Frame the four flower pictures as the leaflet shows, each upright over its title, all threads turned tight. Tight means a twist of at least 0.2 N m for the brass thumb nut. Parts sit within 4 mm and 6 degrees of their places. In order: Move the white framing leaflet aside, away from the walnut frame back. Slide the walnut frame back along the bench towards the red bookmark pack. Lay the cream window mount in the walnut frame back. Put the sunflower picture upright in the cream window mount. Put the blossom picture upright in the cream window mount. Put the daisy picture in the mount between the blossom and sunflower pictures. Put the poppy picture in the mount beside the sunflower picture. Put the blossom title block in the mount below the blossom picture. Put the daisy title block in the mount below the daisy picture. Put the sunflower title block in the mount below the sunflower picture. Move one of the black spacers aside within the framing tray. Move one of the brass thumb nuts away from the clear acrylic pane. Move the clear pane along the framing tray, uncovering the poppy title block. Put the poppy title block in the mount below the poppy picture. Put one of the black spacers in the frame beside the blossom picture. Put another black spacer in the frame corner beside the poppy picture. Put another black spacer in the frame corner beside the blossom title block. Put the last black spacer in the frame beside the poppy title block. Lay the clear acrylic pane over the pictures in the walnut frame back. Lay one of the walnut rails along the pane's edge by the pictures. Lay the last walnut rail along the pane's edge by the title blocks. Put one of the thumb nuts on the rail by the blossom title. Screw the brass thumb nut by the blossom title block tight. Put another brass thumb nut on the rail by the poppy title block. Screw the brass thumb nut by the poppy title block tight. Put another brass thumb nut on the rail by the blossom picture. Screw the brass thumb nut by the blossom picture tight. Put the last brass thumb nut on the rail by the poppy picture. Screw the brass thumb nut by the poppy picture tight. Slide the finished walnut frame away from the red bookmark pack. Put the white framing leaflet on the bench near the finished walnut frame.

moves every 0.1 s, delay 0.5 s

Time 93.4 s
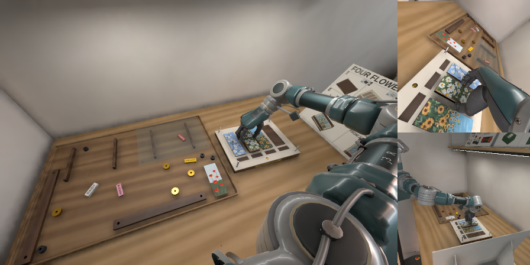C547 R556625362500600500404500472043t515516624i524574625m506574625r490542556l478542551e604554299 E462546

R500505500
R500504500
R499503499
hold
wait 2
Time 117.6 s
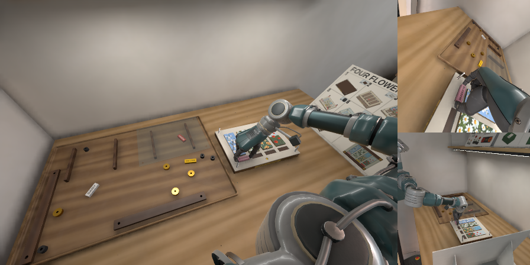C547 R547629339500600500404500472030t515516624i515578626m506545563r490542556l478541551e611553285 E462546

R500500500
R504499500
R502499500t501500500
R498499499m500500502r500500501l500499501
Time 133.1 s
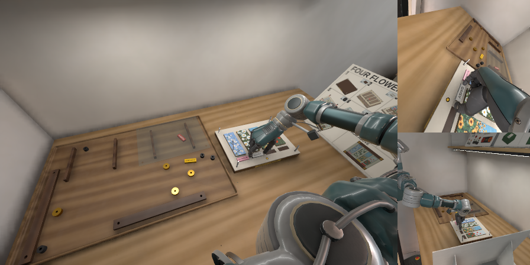C547 R563628343500600500404500472032t515514624i514580625m506544574r490540566l478539559e612552283 E462546

R498473499t500493500i500506500
R494471498
R477473498500502500500
R457479497500503500500
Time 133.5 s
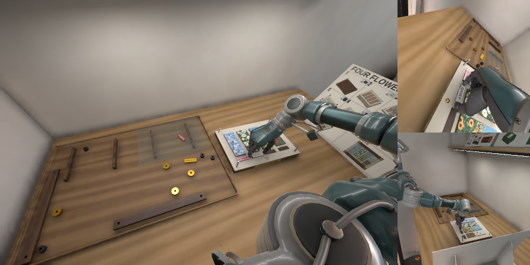C547 R562628343500600500404500472032t515514624i514580625m506544574r490540566l478540559e612552283 E462546

R444486496500504500500
R440491496500505500500
R439495496500505500500
R438498495500504500500
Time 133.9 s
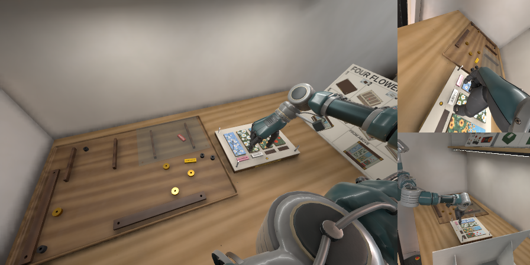C547 R561618343500600500404500472040t515509624i514585625m506544574r490540566l478539559e613551280 E462546

R439502495500504501500
R440506495500504501500
R443511495500504501500
R448516495500504500500
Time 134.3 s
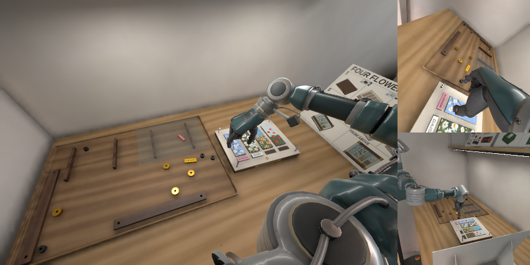C547 R537611342501600500402501479042t515508624i514586625m506544574r490540566l478540559e611551287 E462546

R458520496501504500500
R469523496
R482521497
R492517498500501501500e494502507
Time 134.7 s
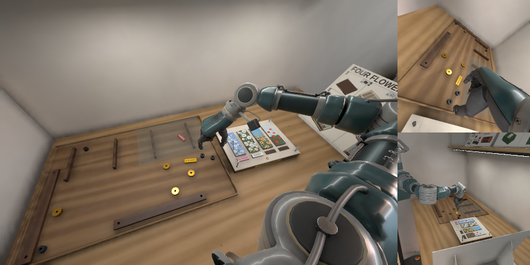C547 R511613340500600500401500484042t515508624i514586625m506544574r490540566l478540559e603553301 E462546

R497510499e497498504
hold
R500500499501500500500
hold
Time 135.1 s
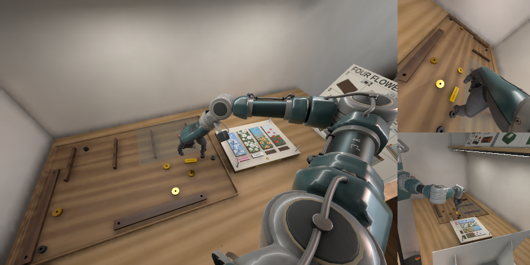C547 R495621339501600500401501488042t515508624i514586625m506544574r490540566l478540559e593557314 E462546

hold
hold
hold
R500499498
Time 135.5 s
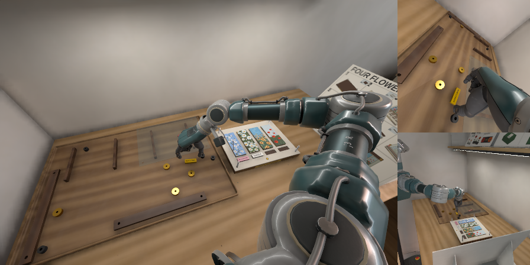C547 R493625339500600500401500489042t515508624i514586625m506544574r490540566l478540559e590557316 E462546

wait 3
R500507498
R501515499
R501517499
R500513499t500504500i500497500
R500509498t500506500i500495500
R500505499t500506500i500495500
